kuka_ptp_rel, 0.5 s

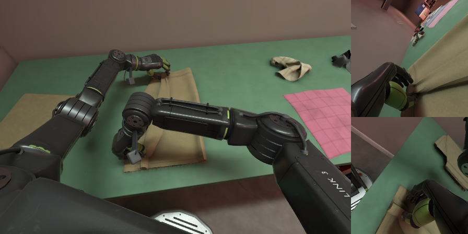R joints 69 -15 -90 84 74 -73 -14, 269 216 855, 11 -26 -96, -35 89 -28, 28, tips 15 25 124, 21 68 125, 4 68 126, -13 69 121, -27 71 109. L joints 50 28 -21 42 94 -58 -86, 676 278 849, 41 -26 -88, -48 76 -44, 29, tips 15 -25 124, 21 -69 125, 4 -69 126, -13 -69 122, -28 -71 110. Torso joints 413. Base. Head 18 53. Camera 94 26 1373, 57 18 -80, 31 -95 0

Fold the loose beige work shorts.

R: PTP_REL {A1 -3.61, A2 1.89, A3 1.59, A4 1.51, A5 -1.32, A6 6.40, A7 -1.81}
L: PTP_REL {A1 -0.08, A2 3.21, A3 -2.10, A4 3.07, A5 -3.10, A6 -1.72, A7 4.14}
L: GRIP(28.5)
